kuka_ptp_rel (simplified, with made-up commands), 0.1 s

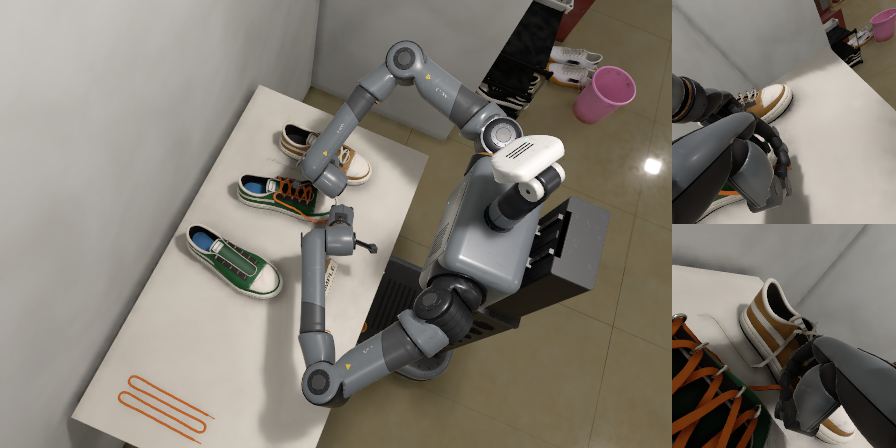R joints 85 43 -101 99 -113 92 -33, 474 -127 46, -1 0 -100, 36 -93 0, 0, tips 18 40 107, 24 50 108, 6 45 63, -14 43 56. L joints 38 57 -60 121 -115 49 173, 353 3 55, 0 0 -100, -29 96 0, 0, tips 15 -40 108, 24 -49 109, 6 -45 64, -14 -43 56. Torso joints 658. Base. Camera 324 526 1452, 3 -35 -93, -92 -38 11

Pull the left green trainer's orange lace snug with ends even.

R: PTP_REL {A1 0.16, A2 0.11, A3 0.08, A4 0.18, A5 0.13, A6 0.15, A7 -0.01}
L: PTP_REL {A1 -3.30, A2 -2.03, A3 1.34, A4 -1.07, A5 -2.18, A6 0.55, A7 -1.60}
L: GRIP(0.1)
SET_torso({t1 -1.6})
